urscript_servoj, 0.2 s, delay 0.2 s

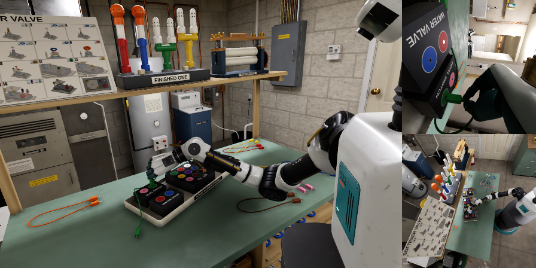R joints 27 34 95 55 -55 -80, 638 -379 100, 76 -27 -60, 41 91 11, 0, tips 11 42 123, 17 52 125, 7 45 63, -10 43 56, -22 41 51. Torso joints 326. Base. Camera 229 358 547, 24 -92 -32, -97 -23 -6
servoj([0.4648, 0.5858, 1.6659, 0.9564, -0.9639, -1.3976])
rq_move(255)
set_thumb([0.011, 0.042, 0.123])
set_index([0.017, 0.052, 0.125])
set_middle([0.007, 0.045, 0.063])
set_ring([-0.010, 0.043, 0.056])
set_little([-0.022, 0.041, 0.051])
set_torso([0.326])
set_base([0.000, 0.000, 0.0000])

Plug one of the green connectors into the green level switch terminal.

servoj([0.4649, 0.5850, 1.6654, 0.9553, -0.9645, -1.3988])
rq_move(242)
set_thumb([0.015, 0.031, 0.124])
set_index([0.015, 0.063, 0.125])
set_middle([0.007, 0.043, 0.071])
set_ring([-0.010, 0.041, 0.062])
set_little([-0.022, 0.040, 0.057])
set_base([0.000, 0.000, -0.0004])
